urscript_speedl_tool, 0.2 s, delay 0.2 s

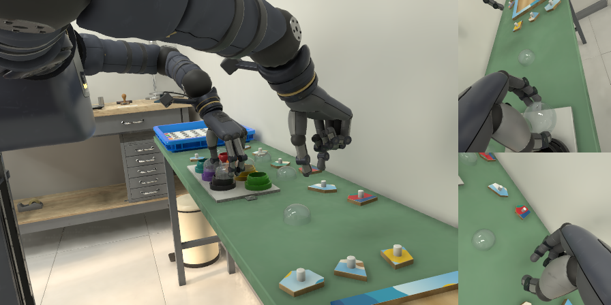R 124 163 582, 0 100 0, 74 0 67, 12, tips 15 28 124, 15 66 125, 7 44 74, -10 41 66, -21 39 60. L -25 230 842, 0 100 0, -64 0 76, 46, tips 15 -15 124, 24 -74 125, 6 -76 126, -10 -43 56, -22 -42 50. Base. Camera 301, -2 22 97, 100 8 0

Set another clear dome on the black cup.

speedl(in_tool([0.000, 0.000, 0.000, 0.00, 0.00, 0.00]), a=5) # right
rq_move(221) # right
set_thumb([0.000, 0.000, 0.000]) # right
set_index([0.000, 0.000, 0.000]) # right
set_middle([0.000, 0.000, 0.000]) # right
set_ring([0.000, 0.000, 0.000]) # right
set_little([0.000, 0.000, 0.000]) # right
speedl(in_tool([-0.035, 0.064, 0.017, 0.00, 0.00, 0.00]), a=5) # left
rq_move(173) # left
set_thumb([0.000, 0.000, 0.000]) # left
set_index([0.000, 0.000, 0.000]) # left
set_middle([0.000, 0.000, 0.000]) # left
set_ring([0.000, 0.000, 0.000]) # left
set_little([0.000, 0.000, 0.000]) # left
set_base([0.000, 0.000, 0.00])
